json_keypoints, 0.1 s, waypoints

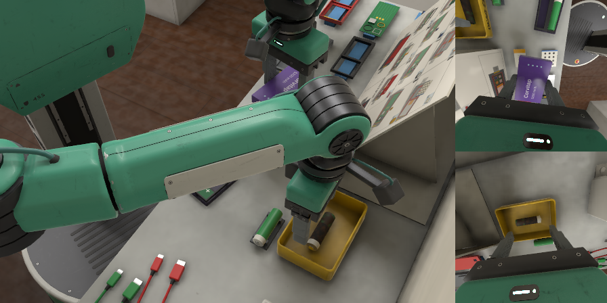R 615 138 64, 0 0 -100, 35 -94 0, 78. L 433 243 112, 1 -1 -100, -99 -14 0, 59. Camera 861 -170 704, -51 34 -79, 61 79 -5
{"right": {"points": [614.8, 137.8, 183.8, 597.7, 184.1, 63.9, 631.5, 92.2, 63.6]}, "left": {"points": [432.2, 243.8, 232.0, 393.9, 237.2, 111.9, 471.8, 247.9, 112.2]}}

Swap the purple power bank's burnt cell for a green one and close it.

{"right": {"points": [577.5, 99.0, 193.7, 560.8, 145.7, 74.0, 594.3, 53.7, 73.5]}, "left": {"points": [432.1, 242.6, 231.6, 400.5, 237.0, 111.5, 464.9, 245.9, 111.7]}}
